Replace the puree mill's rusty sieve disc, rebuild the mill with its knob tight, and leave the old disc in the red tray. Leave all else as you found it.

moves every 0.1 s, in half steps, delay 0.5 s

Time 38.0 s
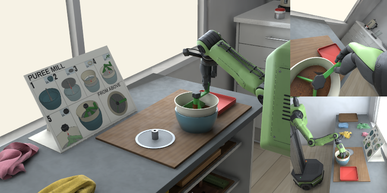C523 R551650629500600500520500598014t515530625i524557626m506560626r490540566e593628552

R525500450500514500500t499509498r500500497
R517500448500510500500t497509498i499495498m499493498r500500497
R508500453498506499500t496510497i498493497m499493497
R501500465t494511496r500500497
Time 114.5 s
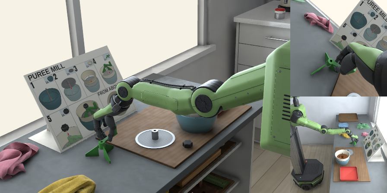C523 R458674577500600500415500552010t514532624i523557626m505557625r490543556e540619526

Rt502521493i499488496m500491496
R500500500t501507498i500496499m500497499
Rt500499500i500501500m500501500
R500496500t500498500i499502500m500502500
R500482500t500497500i499503500m500503500
R504466502t500497500i499504500m500504500
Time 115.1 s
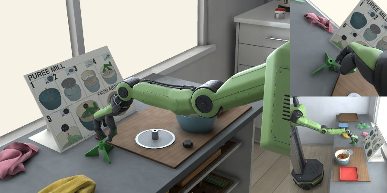C523 R458674577500600500415500552010t514532624i523557626m505557625r490543556e540619525

R516444509500504500500t500496500i500507500m500506500r500498504
R532430521498510499500t501499500i501505500r500497506
R554434536496520500500m501503500r500498508
R571448546495526498500
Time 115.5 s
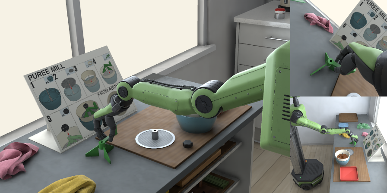C523 R458671577500600500415500552017t514529624i522560626m505560625r490543556e540619525

R580460552493530497500r500500504
R581468554493534497500
R583476555493534497500
R584480556495536498500
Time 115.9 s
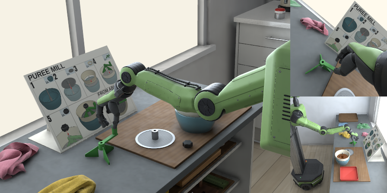C523 R467658582500600498421501561024t515527624i523566626m506566625r490540563e544623527

R583484553495536498500
R582488553493536497500
R580490552493536497500
R578490551495536498500
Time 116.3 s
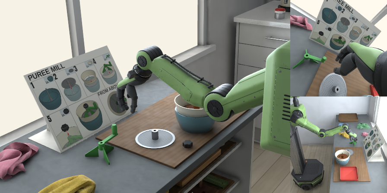C523 R483652593501600493436506577024t515527624i523566626m506566625r490540566e552626534

R576492550495536498500
R575494547495536498500
R575496547495534498500
R575498547495534496500
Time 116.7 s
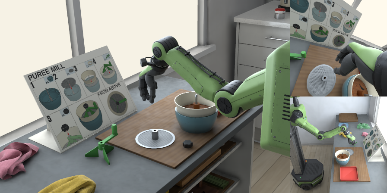C523 R500649604500599488460511591024t515527624i523566626m506566625r490540566e561626541

R575500547495536498500
R576502546495536498500
R578504546495536498500
R577506548495534498500
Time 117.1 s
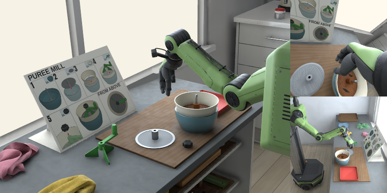C523 R516647614498599484487515598024t515527624i523566626m506566625r490540566e568623548

R575510547496532498500
R567514541496528498500
R547518526496518498500
R525520512498510499500
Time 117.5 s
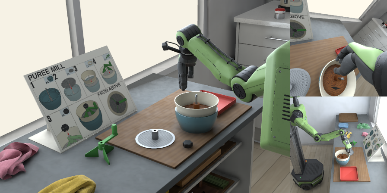C523 R533648625495598481515520597024t515527624i523566626m506566625r490540566e575619554

R510512502
R503506499
hold
hold
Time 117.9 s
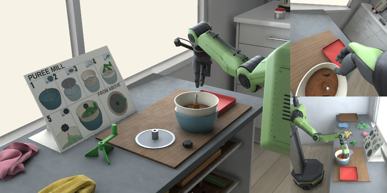C523 R546651633492597479534523591024t515527624i523566626m506566625r490540566e579614558

hold
R501510498500502500500t500505500i500493499m500495500
R500520496
R499530493500502500500i500494500m500495500
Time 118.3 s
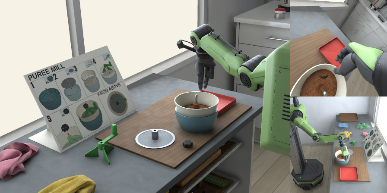C523 R548653634492597479536523591024t515527624i523566626m506566625r490540566e580614558

R499534493500502500500t500504500i500496500m500495500
R499528493t500504500i500495500m500495500
R500518496t500504500i500494500m500495500
R499508497t500504500i500495500m500495500
Rt500504500i500495500m500495500
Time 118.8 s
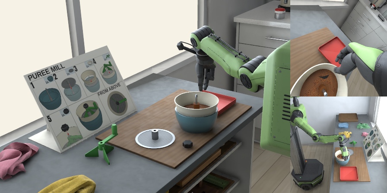C523 R548657633491597479537523590014t515532624i523559625m506561625r490540566e580616557

R500500500t500505500m500495500
Rt500503499i500498499m500498499
Rt502516494i498492496m499494496r500500498
Rt503528486i496486493m499488492r500500497
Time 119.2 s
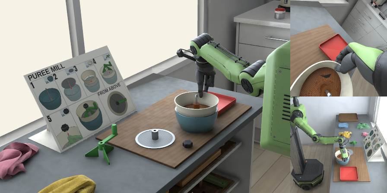C523 R548661632491597479538523590005t515535624i523554626m506556625r490540566e580618556

Rt505533482i495483491m498485490
Rt504531483r500500497
Rt504532483i496482492m496485491r500500497
Ri495483492
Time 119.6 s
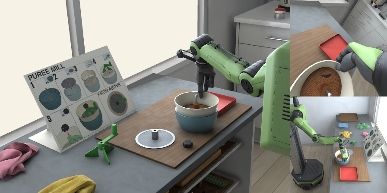C523 R547661632491597479538523590000t515538625i524551626m506552625r490540566e580618556

R500490500r500500497
R500474500
R500450500
R500424500500498500500i497482491r500501498
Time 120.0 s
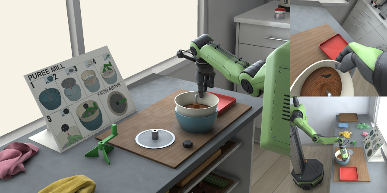C523 R547661632491597479538523590000t516540623i524550625m508551624r490540562e580618556

R498412499500496500500
R497412497500494500500
R489428486500490500500i495483492m498486492r500501499
R472454470500486500500
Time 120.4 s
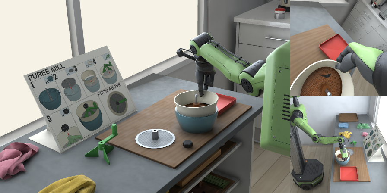C523 R547658632491597479538523590000t515540623i521551625m506550624r490540559e581616557

R453480450498480499500
R436498433499472497500i495485492r500501499
R430510426499466497500
R430516426498464499500
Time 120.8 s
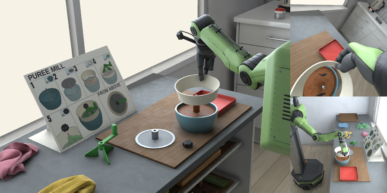C523 R547639632492598480534522591000t515540624i524550625m506550624r490541557e580611559

R433518430500464500500i497483491
R436520433500464500500
R439522437498464499500
R440522438498462499500
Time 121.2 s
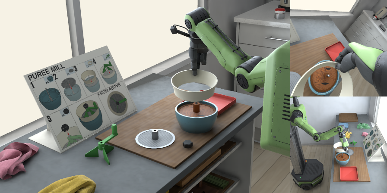C523 R536636620497598479517522596000t515540624i523550625m508551624r490543556e575618554

R441522440500462500500
R443520441499464502500i496484492
R445522442497464501500
R445524442498464499500
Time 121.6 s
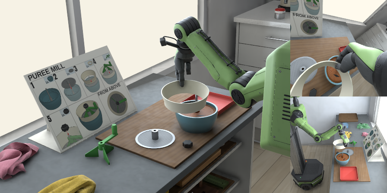C523 R521641603504598479487522597000t515540624i523550625m508550624r490543555e569626546

R445524442499464502500
R446524440499464502500
R448522441500464500500
R448524441498464499500
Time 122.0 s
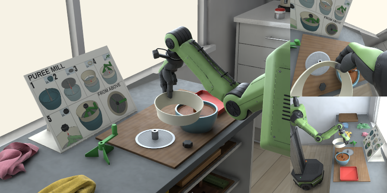C523 R511645592509598480463522590000t515540624i523550625m508550624r490543555e563631538

R447526443498464499500
R448528441500464500500
R446528440500464500500
R446528440500464500500
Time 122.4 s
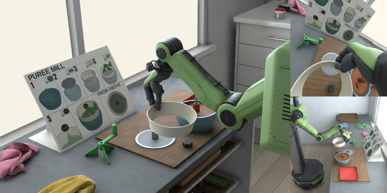C523 R500651579514598483439522576000t515540624i523550625m508551624r490543555e558634529

R447530438500464500500
R447532438500464500500
R445534438500464500500
R445534438500466500500
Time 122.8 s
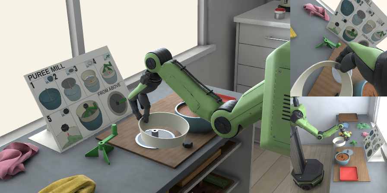C523 R489657567519597487420523556000t515540624i523550625m508551624r490543555e551635521

R452536445500470500500
R463534457500478500500t504533482i496485493m497485491
R476536471499488502500
R489540486
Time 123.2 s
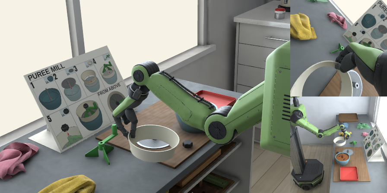C523 R475665553522597493407523529000t515540624i523550625m508551624r490543555e545634513

R500538496500500500500i494490495
R502530501
R500518500
R501508498t505533482i493488494m499485491
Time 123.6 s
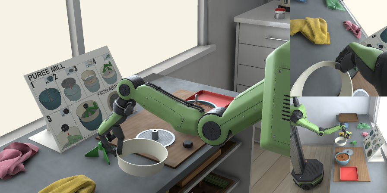C523 R467673543523597497403523512000t515540624i527548625m506551624r490543555e541632508

hold
Ri495485492
Rt507532483i499480491
Rt503517493i500488495m500492496
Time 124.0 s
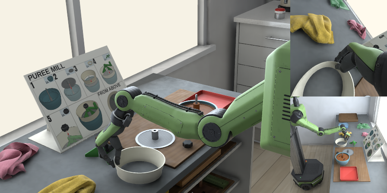C523 R467679543523597497403523512000t515540623i526549625m506551625r490543555e542633508

R499498502t498500500i495499500m499500500
R499496502t498499500i495502500m500502500
R499496502t499498500i498503500m500503500
R497488501t500498499i499506500m500504500
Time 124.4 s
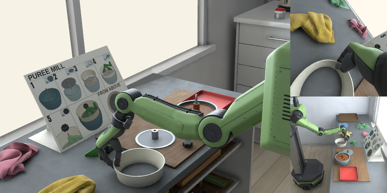C523 R467680542523597497403523512000t515540623i524551625m506551624r490543555e542633508

R495474502t501493500i499511501m500509500r500499503
R498462505t501485500i501516500m500513500r500498506
R506458511502502501500t501485501i502514500m500514500r500498508
R525458527501512503500i504511499m500512500
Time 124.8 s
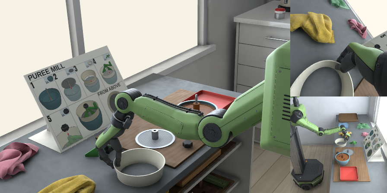C523 R467679543522597497403523512000t513537624i518553626m506553625r490543555e542633508

R548462548503524503500i503507500r500499504
R564466562503530503500i503503500
R573468566505534504500r500500502
R572470568505538504500
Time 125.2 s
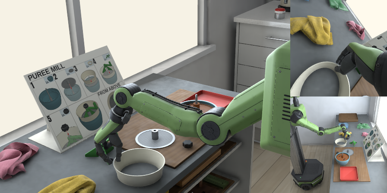C523 R466673544522597497403522512022t514527624i519565626m506564625r490541560e541632509

R569474566503538503500
R567476566504538502500
R567476566505538502500
R568478564505538504500
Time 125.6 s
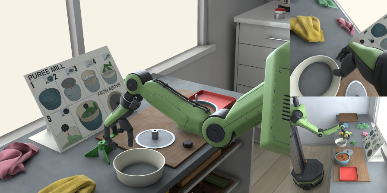C523 R477665554519598496407519531038t514520624i523573626m506573625r490540565e549637513

R567478561505538504500
R566478563505536502500
R566480563505536502500
R567482561505538502500
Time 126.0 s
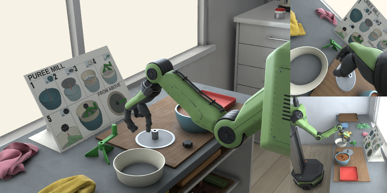C523 R492659569514599494419515557038t514520624i523573626m506574625r490540566e559640521

R567482561505538504500
R565482560505538504500
R567482561505538502500
R567484561504538502500
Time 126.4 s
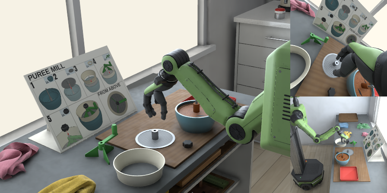C523 R506654582509599495439510578038t514520624i523573626m506574625r490540566e569641529

R567486561505538502500
R563488559505536502500
R559492553505532502500
R547500541504524502500
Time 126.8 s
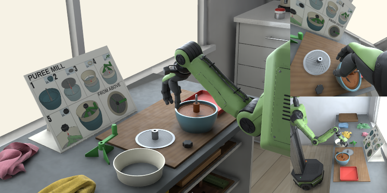C523 R520650596504600496464505593038t514520624i523573626m506574625r490540566e578639538

R530510527502514501500
R514510513502508501500
R506506505
R504502502
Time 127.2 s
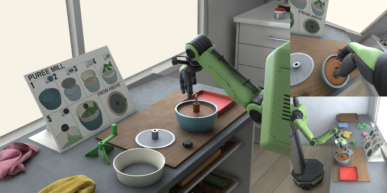C523 R534647609501600498491502600038t514520624i523573626m506574625r490540566e587635545

hold
hold
hold
R499516497t501506500i500495500m500496500
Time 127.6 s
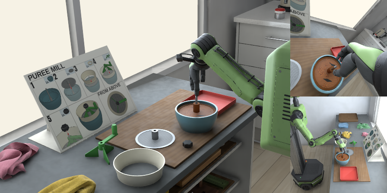C523 R540649614500600500501500600038t514520624i523573626m506574625r490540566e590634546

R501536498500498500500
R501552498500496500500i500495500m501496501
R501556498500496500500t500504500i500495500m501496500
R501548498500496500500t500504500i501495500m500495500
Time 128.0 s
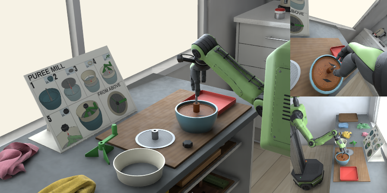C523 R540649614500600500501500600038t514520624i523573626m506574625r490540566e590634546

R500532500t500504500i500494500m500495500
R500516500t500499500i500494500m500495500
Ri500494500m500495500
Ri500499500m500495500
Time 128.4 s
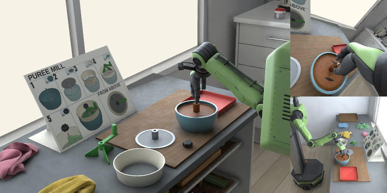C523 R540659614500600500499500600027t515526624i523567626m507569625r490540566e592638543

Rm500495500
Rm500495500
Rt501512497i499493498m500496498r500500499
Rt502523493i498487496m499492495r500500497
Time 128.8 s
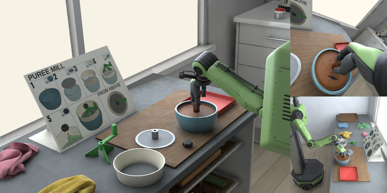C523 R540663614500600500498500600020t515527625i524561626m506562625r490540566e593639542

Rt503530489i498484494m499488493
R498496499t502521493i498489496m499491495r500500497
R498484499t501520494m499492496r500500497
R500466500500502500500i498490497
R500450500500504500500m500491496r500500497
R500442500500504500500t503521493i498489496
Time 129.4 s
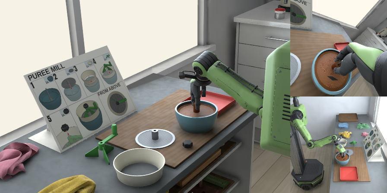C523 R540664614500600500498500600016t515528624i524559625m506559625r490540564e593639542

R500438500500504500500t503523492i497488495m500489495r500501497
R502438501500504500500t504526491i497486494m499488494
R504444511500504500500t504527490i497486494m499487494r500501498
R510454526501506498500r500501498
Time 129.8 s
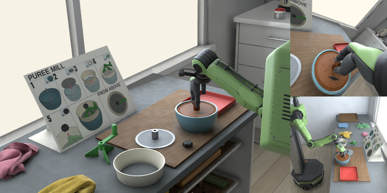C523 R540657614500600500500500600015t514529624i525559626m506559625r490540560e592637543

R522474552503508499500
R533494577506512501500
R538512590506510501500
R538524590506508501500
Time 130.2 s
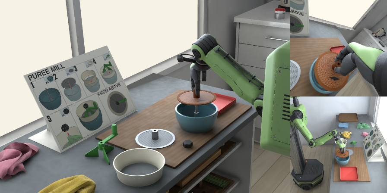C523 R540646614500600500502500600014t514529624i525558625m505559625r490541557e589632548

R537536587506504501500t506526490i496485494r499501500
R536544585506500501500
R534552579506496501500
R532560574506494501500
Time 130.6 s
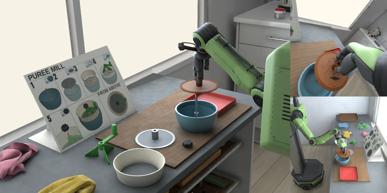C523 R547642630500600503510497599014t513530624i525558625m505559625r490542556e589625554

R524566557506492501500
R518566539504490502500
R509554519504492502500
R503536508504494502500
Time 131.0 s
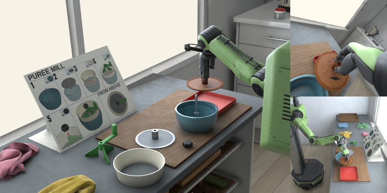C523 R553650647500600506511494599014t514530624i525558626m505559625r489543556e588618558

R502518501
R500504500
hold
hold
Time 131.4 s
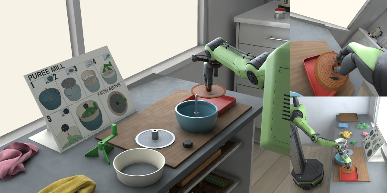C523 R558664658499600508505492600014t514530624i525558626m505559625r489543556e584610561

R497510497504498500500
R499524493508498501500t506526490i496484493
R499534493508498501500
R498534495505496502500
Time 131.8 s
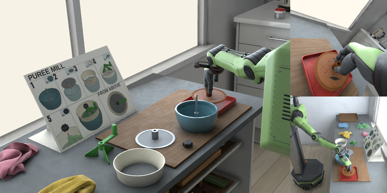C523 R559668659498600509503491600014t514530624i525558626m505559625r489543556e583609561

R498526495504496502500
R499518497
R500508500500498500500
R500502500
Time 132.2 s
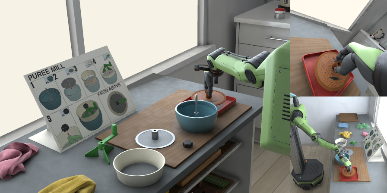C523 R558673658498599514502486599014t515530624i525559626m505559625r489543556e585614559

Rt504525491i496482492
hold
Rt503519494i496486495m500491496
Rt501507499i498495499m500497499
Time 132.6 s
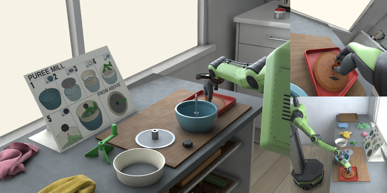C523 R558677658497599515500485599013t516531624i525559626m505559625r489543556e584614559

R500498500t500499500i500501500m500501500
Rt500498500i501502500m500502500
R500494500t500497499i500503499m500503499
R500480500500504500500t500496499i500503499m500504499
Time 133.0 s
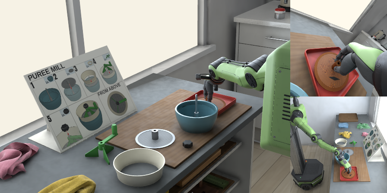C523 R558677658497599515500485599014t516530624i524560626m505559625r489543556e584614559

R499464497500506500500t500492500i499510499m500510500r500498504
R487450485t500495501i499508500m501508501r500499505
R473444468499502497500t500498501r501499505
R452452445496498498500r501499506
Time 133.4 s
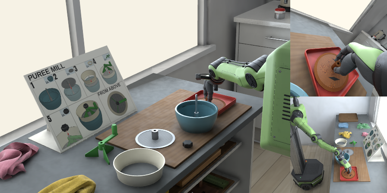C523 R558676658497599515500485599020t515527624i525563626m505562625r489543556e585615559

R436464429495492498500
R428476421495484498500r500499504
R426484420495482498500
R425492420495478498500
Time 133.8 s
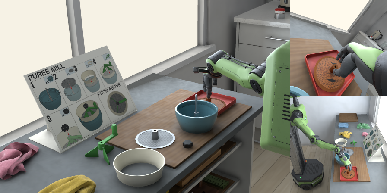C523 R555667654498599515503485599034t515521624i524571625m506570626r489542560e589621556

R423496419495476498500
R423500419495474498500
R425504420495474498500
R425506420494472499500
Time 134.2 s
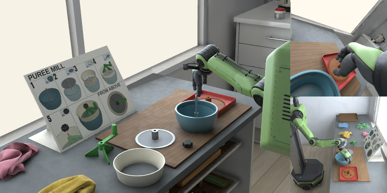C523 R541661638499599511494489599034t515522624i524571625m506571626r490540566e588629550

R425508420494472499500
R425514418493470497500
R426520420495468498500
R432526427495470498500
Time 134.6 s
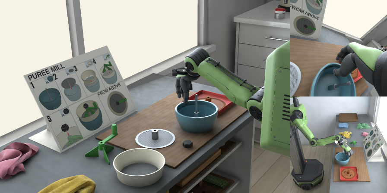C523 R525660620499600507474493596034t515522624i524571625m506571626r490540566e583636543

R441530436494476499500
R462530458496484500500
R480528480498492499500
R493518492500496500500
